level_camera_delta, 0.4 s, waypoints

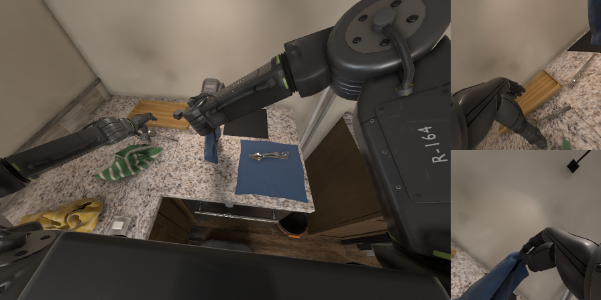R -46 315 455, 7 77 64, 8 -64 76, 0, tips 15 45 100, 19 50 106, 2 44 105, -10 41 103, -24 42 92. L -318 479 453, 3 96 29, -9 29 -95, 81, tips 12 11 103, 17 -89 104, 3 -89 105, -10 -90 102, -24 -88 86. Base. Head 6 54. Camera 1541, 0 81 58, 100 0 0

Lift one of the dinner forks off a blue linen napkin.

R500499500500499500500t502521486i498477489m502492495l500500500 L501500500500501499500t500500500i500500500m500500500r500500500l500500500 B500500500
